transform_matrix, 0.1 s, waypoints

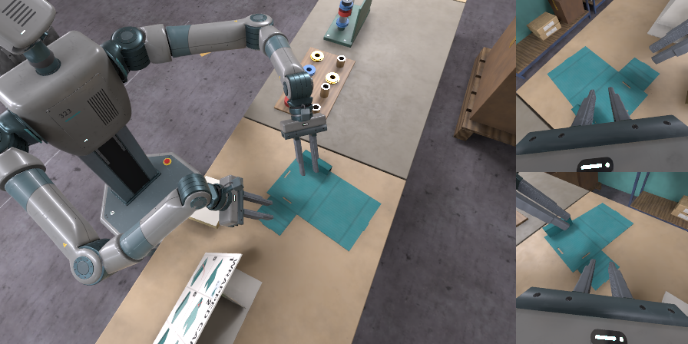R 736 127 965, 46 50 -74, 66 -75 -10, 32. L 753 312 965, 51 -39 -76, -60 -80 2, 32. Base. Camera 962 -132 1855, -33 34 -88, 77 64 -4
right matrix: 0.600 0.655 0.459 0.736 0.437 -0.749 0.498 0.127 0.670 -0.099 -0.736 0.965; gripper: 0.032
left matrix: 0.618 -0.595 0.513 0.753 -0.446 -0.803 -0.395 0.312 0.647 0.015 -0.762 0.965; gripper: 0.032
base: 0.000 0.000 0.000

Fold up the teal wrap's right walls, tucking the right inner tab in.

right matrix: 0.668 0.534 0.517 0.737 0.346 -0.839 0.420 0.116 0.658 -0.101 -0.746 0.961
left matrix: 0.548 -0.703 0.453 0.755 -0.521 -0.711 -0.472 0.299 0.654 0.022 -0.756 0.963
base: 0.000 0.000 0.001
